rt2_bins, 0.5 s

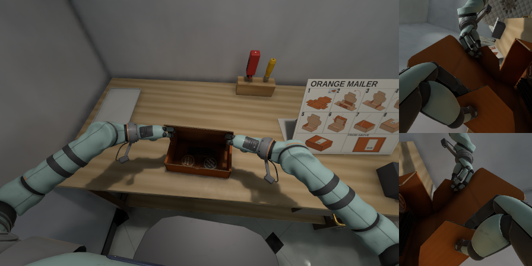R 424 -32 156, 49 44 -75, 3 86 51, 0, tips 7 28 103, 15 39 104, 4 41 103. L 424 164 159, 51 -43 -75, -4 86 -52, 0, tips 9 -27 103, 17 -39 104, 4 -40 103. Base. Head 9 50. Camera 116 12 639, 56 10 -82, 15 -99 -1

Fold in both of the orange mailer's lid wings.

0 116 127 113 132 112 118 254 131 127 128 128 127 127 129 127 126 116 129 114 125 113 138 255 130 128 128 128 128 128 128 129 128 128 128 128 128 128
